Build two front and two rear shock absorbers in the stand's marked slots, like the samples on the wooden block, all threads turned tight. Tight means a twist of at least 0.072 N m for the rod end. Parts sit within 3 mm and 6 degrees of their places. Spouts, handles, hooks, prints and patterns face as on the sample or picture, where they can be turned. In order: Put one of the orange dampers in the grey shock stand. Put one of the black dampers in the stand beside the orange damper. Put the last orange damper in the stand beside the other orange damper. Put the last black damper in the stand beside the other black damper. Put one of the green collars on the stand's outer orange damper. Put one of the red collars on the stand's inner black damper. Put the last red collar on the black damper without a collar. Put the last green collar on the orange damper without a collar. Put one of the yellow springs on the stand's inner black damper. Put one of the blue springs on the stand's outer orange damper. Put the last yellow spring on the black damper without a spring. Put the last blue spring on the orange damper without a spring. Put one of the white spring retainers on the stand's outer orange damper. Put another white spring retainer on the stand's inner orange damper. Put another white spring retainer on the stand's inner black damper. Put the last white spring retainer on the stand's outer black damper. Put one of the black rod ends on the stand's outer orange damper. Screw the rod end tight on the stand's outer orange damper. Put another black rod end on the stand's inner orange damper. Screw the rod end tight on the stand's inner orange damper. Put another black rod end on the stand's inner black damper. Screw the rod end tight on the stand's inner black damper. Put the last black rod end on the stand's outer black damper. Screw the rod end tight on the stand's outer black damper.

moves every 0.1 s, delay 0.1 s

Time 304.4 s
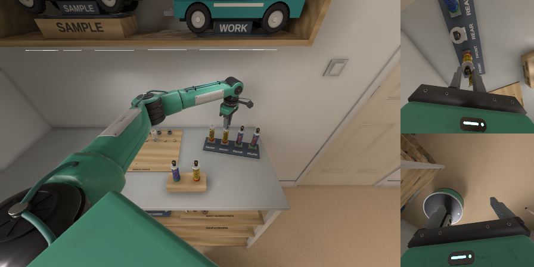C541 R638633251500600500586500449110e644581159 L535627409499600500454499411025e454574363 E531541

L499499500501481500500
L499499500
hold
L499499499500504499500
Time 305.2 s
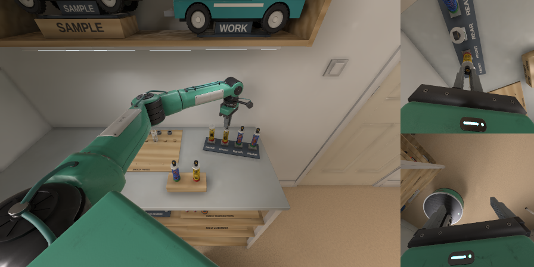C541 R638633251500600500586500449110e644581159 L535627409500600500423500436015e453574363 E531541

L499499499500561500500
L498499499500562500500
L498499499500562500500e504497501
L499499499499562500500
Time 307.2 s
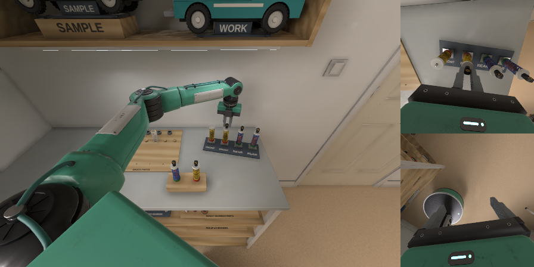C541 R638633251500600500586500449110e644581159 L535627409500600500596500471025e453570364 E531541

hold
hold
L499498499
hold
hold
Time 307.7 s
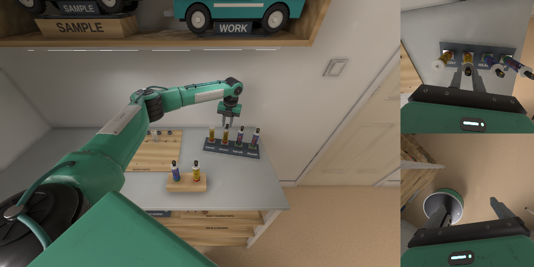C541 R638633251500600500586500449110e644581159 L535627409499600500595500470025e453569364 E531541

hold
L499499500500475500500
L499499500500450500500e501500499
L499500499500440500500
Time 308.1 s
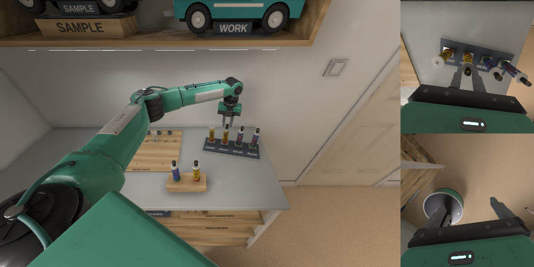C541 R638633251500600500586500449110e644581159 L535627409500600499600500505025e454569364 E531541

L498499499501439500500
L499499499500438500500e501502499
L499499500500438500500
L499499500500438500500
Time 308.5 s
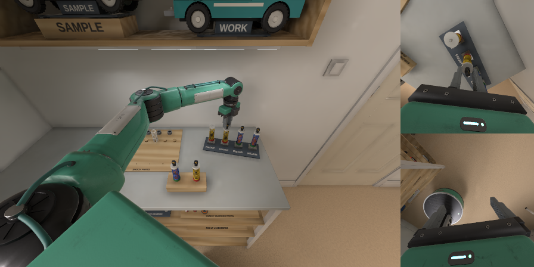C541 R638633251500600500586500449110e644581159 L535627409500600500559500581025e453570364 E531541

L499500499500439500500e503501500
L498500499500438500500
L498499499500438500500
L498499499500438500500
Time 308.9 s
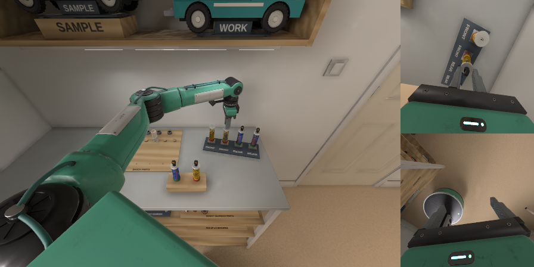C541 R638633251500600500586500449110e644581159 L535627409500600500473500596025e453571364 E531541

L499499500500439500500e505502500
L500499499500439500500
L499499499500439500500
L498499499500438500500e504503500
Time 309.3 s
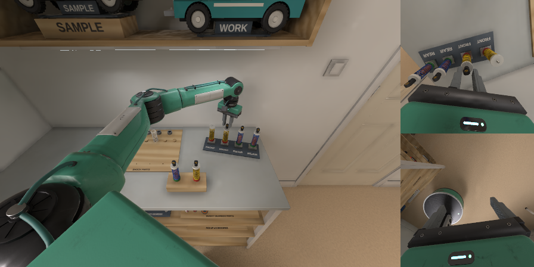C541 R638633251500600500586500449110e644581159 L535627409500600500408500540025e453572363 E531541

L498499500500438500500
L499499500500438500500e503502499
L499500499500439500500
L499499499500438500500e501501499
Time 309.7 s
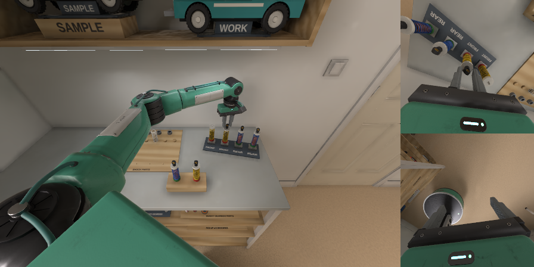C541 R638633251500600500586500449110e644581159 L535627409500600500412500453025e454573363 E531541

L498499499500440500500
L498498500500451500500
L499500500500464500475
L499500500501481500500
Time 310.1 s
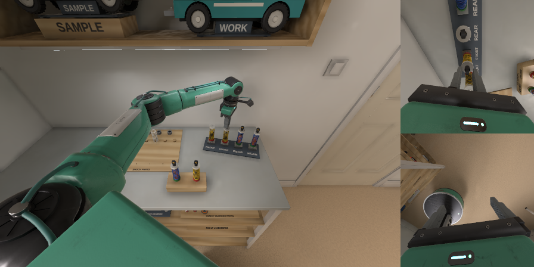C541 R638633251500600500586500449110e644581159 L535627409500600500464499407012e454574363 E531541

L499499499501493500500
hold
L498499500500504500500
L498499500500525500500e501495500
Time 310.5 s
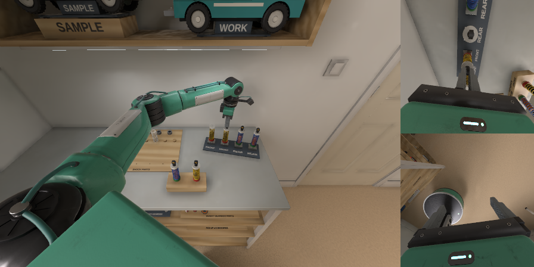C541 R638633251500600500586500449110e644581159 L535627409500600500468500405007e454574363 E531541

L499499499500548500500
L499499499500559500500
L499499499500562500500
L498499500499562500500e503497500
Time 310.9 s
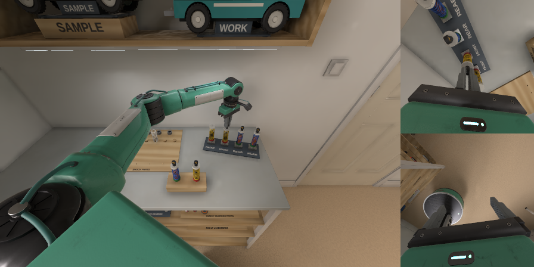C541 R638633251500600500586500449110e644581159 L535627409500600501411500454007e453573363 E531541

L498499499499562500500
L498499499500562500500
L498499499500561500500e505497501
L498499499500561501500
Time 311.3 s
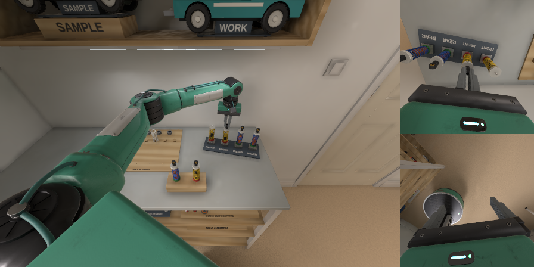C541 R637633251500600500586500449110e644581159 L535627409501600500409501541007e453572363 E531541

L498499499500562501500
L498499499500562501500e504496500
L498499499500562501500
L498499500500561501500
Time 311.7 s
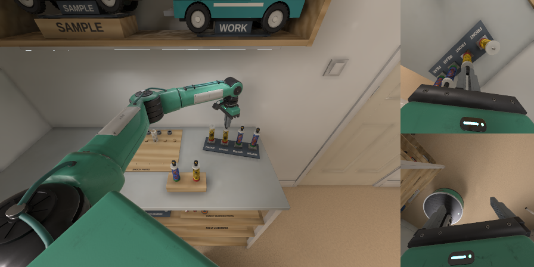C541 R637633251500600500586500449110e644581159 L535627409501600500475500597007e452571364 E531541

L498499500500562501500
L498499499500562501500e506498500
L498499499501562501500
L498499500501562500500e503496500
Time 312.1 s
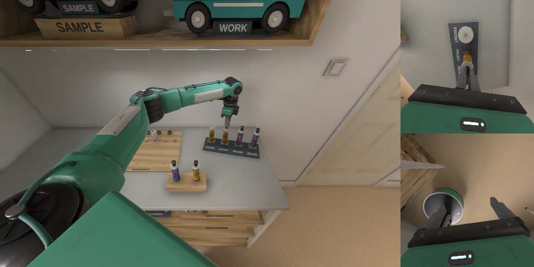C541 R637633251500600500586500449110e644581159 L536627408501600499561500580007e453570364 E531541

L497499500501562500500
L497499500501562500500
L498499500501559500500
L499499500501549501500e505496500
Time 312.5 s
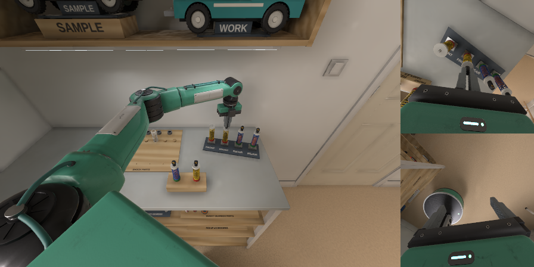C541 R638633251500600500586500449110e644581159 L535627409501600499600499503007e453570364 E531541

L499499500501535501518
L499499500501519500500
L498499500500507500500
hold
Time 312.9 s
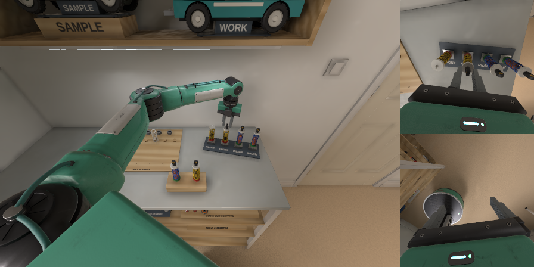C541 R638633251500600500586500449110e644581159 L535627409500600500595500470025e453569364 E531541

hold
hold
L499499499500475500500
L499499499500450500500
L499500499501439500500e503502500
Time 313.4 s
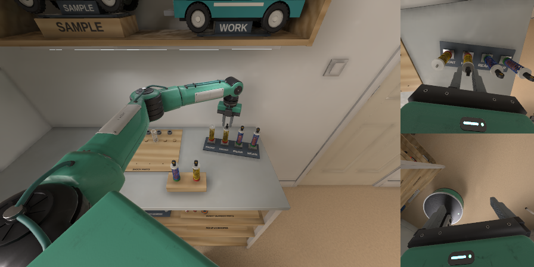C541 R638633251500600500586500449110e644581159 L535627409500600499600500493025e453570364 E531541

L499499500501438500500
L499499500500438500500
L499500499500438500500e504500500
L499500499500438500500
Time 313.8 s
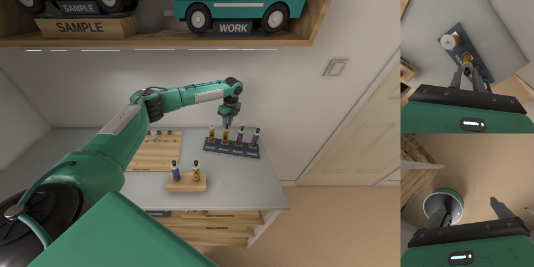C541 R638633251500600500586500449110e644581159 L536627409500600500568500573025e453570364 E531541

L498498499500438500500
L498499499500439500500
L498499500500438500500e504503500
L499500500500438500500
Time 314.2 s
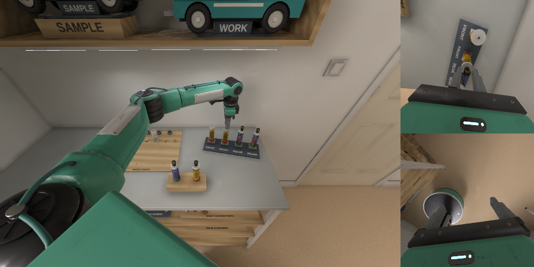C541 R638633251500600500586500449110e644581159 L535627409500600500485500599025e453571363 E531541

L499499500500438500500e504500500
L499499499500439500500
L499498499500439500500
L499499499500439500500e502502499
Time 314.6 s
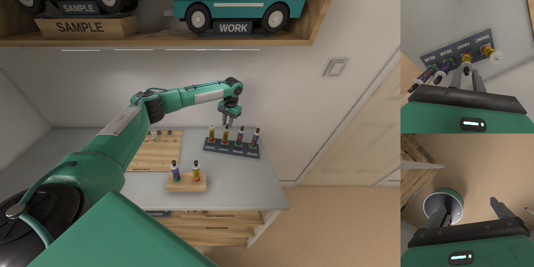C541 R638633251500600500586500449110e644581159 L535627409500600500413500550025e453572363 E531541

L498500500500438500500
L498499500500438500500
L499499499500438500500e502503499
L499499499501438500500
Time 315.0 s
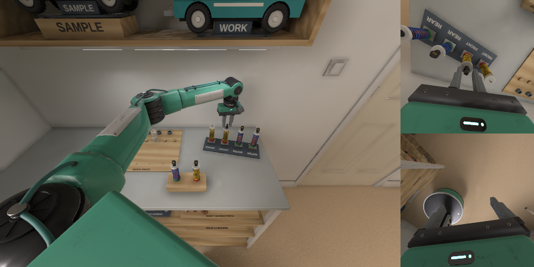C541 R638633251500600500586500449110e644581159 L535627409500600500407500463025e453573363 E531541

L499499499501440500500
L498500499500451500500
L499499500500465500475e503501499
L499499500500481500500
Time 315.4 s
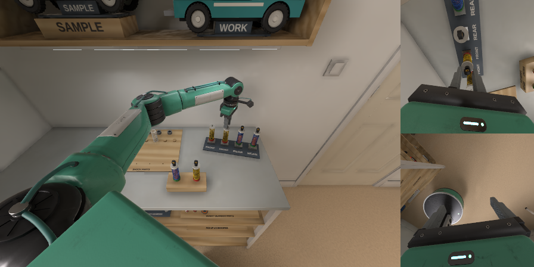C541 R638633251500600500586500449110e644581159 L535627409499600500459500409024e454574363 E531541

L499499500500493500500
hold
L499499499500504499500
L499499499500525499500
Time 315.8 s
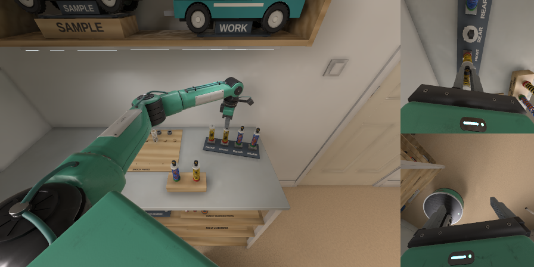C541 R638633251500600500586500449110e644581159 L535627409499600500470500405016e454574363 E531541

L498499499500548500500e501496500
L498499500500560500500
L499499500500561500500
L499499499500562500500
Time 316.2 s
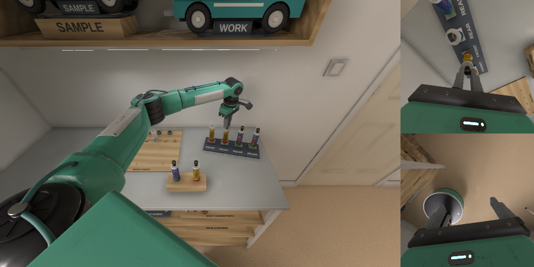C541 R638633251500600500586500449110e644581159 L535627409500600500416500445016e453573363 E531541

L498499499500562500500e501496500
L498499499500562500500
L498499499500562500500
L499499499500561500500e503497500
